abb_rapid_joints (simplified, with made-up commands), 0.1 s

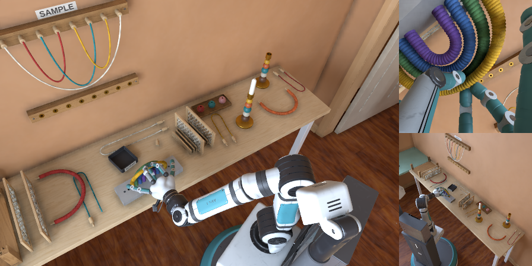R joints -38 -3 139 -111 62 138, 557 130 127, 94 -31 -12, 12 0 99, 12, tips 0 -14 147, 98 -31 141, 8 11 146, -7 11 146, -98 -32 141. Torso joints 361. Base. Camera 45 561 1178, 35 -52 -78, -80 -60 4
MoveAbsJ [-38.4,-2.5,138.8,-111.0,62.3,137.6], v10, fine, tool0;
g_MoveTo 11.7;
Set_thumb [0.0,-14.3,146.9];
Set_index [98.2,-31.4,140.7];
Set_middle [8.2,11.4,146.0];
Set_ring [-7.4,11.0,146.1];
Set_little [-97.8,-31.9,140.7];
Set_torso [361.5];
Set_base [0.0,0.0,0.0];

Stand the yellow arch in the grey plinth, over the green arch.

MoveAbsJ [-38.5,-3.8,138.4,-110.1,61.8,135.8], v60, fine, tool0;
g_MoveTo 13.8;
Set_thumb [0.0,-15.2,146.9];
Set_index [97.9,-31.3,140.9];
Set_middle [9.2,12.9,146.0];
Set_ring [-7.7,11.4,145.9];
Set_little [-97.7,-31.8,140.7];
Set_base [0.1,0.2,0.0];
